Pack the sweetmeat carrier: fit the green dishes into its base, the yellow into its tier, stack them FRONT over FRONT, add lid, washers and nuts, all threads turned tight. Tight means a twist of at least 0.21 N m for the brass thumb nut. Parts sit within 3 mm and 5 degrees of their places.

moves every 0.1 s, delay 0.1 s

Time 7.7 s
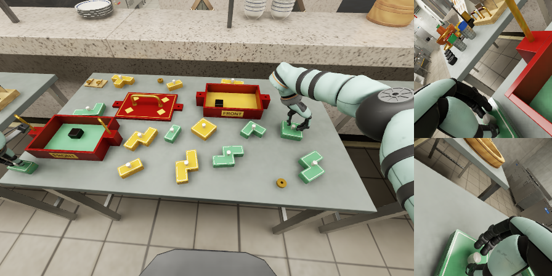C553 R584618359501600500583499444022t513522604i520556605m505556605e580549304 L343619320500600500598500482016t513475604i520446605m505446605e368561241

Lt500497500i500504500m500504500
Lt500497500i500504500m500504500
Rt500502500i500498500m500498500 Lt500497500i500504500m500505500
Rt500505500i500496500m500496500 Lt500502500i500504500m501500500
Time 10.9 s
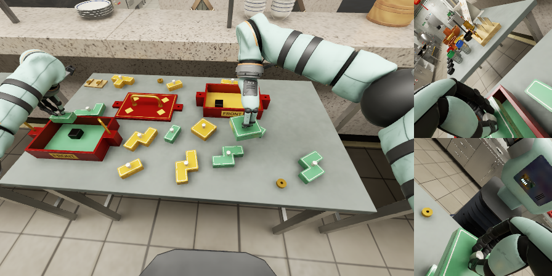C554 R526582333501600501484501401007t513529604i520549605m505549605e577541304 L368602363500600499600500498007t513471604i521452605m506451605e391565286

R466479482499521501500
R475484486499515501500
R484489490499510501500
R493494494500505501500
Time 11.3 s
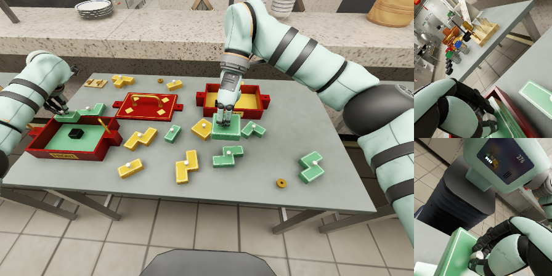C553 R513575327501600500457500410007t513529604i520549605m505549605e575548305 L369603364500600499600500498007t513471604i521452605m506451605e393565288

R499497498500502501500
hold
hold
hold
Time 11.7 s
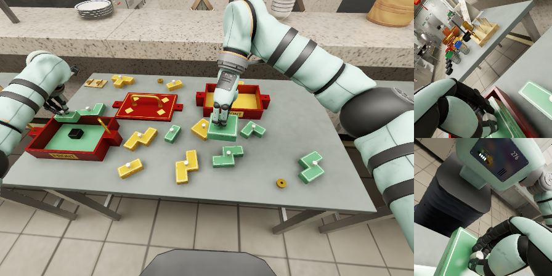C553 R511574326500600500454500411007t513529604i520549605m505549605e574550305 L369603364500600500600500498007t513471604i521452605m506451605e393565288

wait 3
Rt500507498i500497499m500496498
hold
hold
L502498496
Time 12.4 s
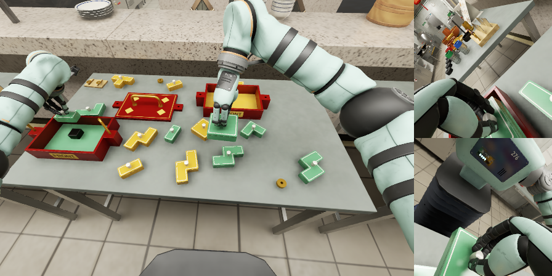C553 R511574326500600500454500411007t513529604i520549605m506549605e574550305 L369603364500600500600500498007t513471604i521452605m506451605e393565288

L502499495499500500500
L502500496498500500500
L502501497
L501502498
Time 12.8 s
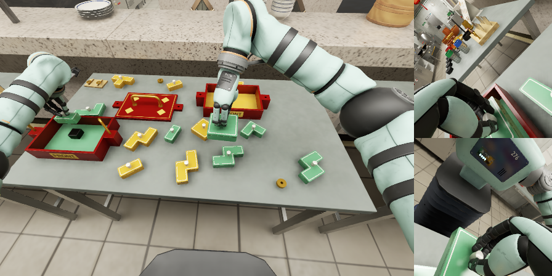C553 R511574326500600500454500411007t513529604i520549605m506549605e574550305 L369604363500600498600500498007t513471604i521452605m506451605e393565288

L501504499
L501506499
L502508500500499500500
L502510500
